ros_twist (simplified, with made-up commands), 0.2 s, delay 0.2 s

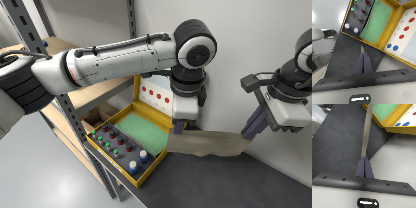R 433 -241 211, 14 -1 -99, 99 -4 14, 2. L 442 -45 211, 14 0 -99, 99 -4 14, 2. Base. Head 3 41. Camera 154 4 557, 75 4 -66, 5 -100 0

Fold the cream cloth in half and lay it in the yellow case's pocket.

right_twist: {linear: {x: 0.030, y: 0.105, z: 0.000}, angular: {x: -0.02, y: -0.06, z: -0.34}}
right_gripper: {position: 0.000}
left_twist: {linear: {x: 0.100, y: 0.093, z: 0.000}, angular: {x: 0.00, y: -0.04, z: -0.35}}
left_gripper: {position: 0.001}
cmd_vel: {linear: {x: 0.000, y: 0.000}, angular: {z: 0.00}}
head: {pan: 0.00, tilt: 0.00}
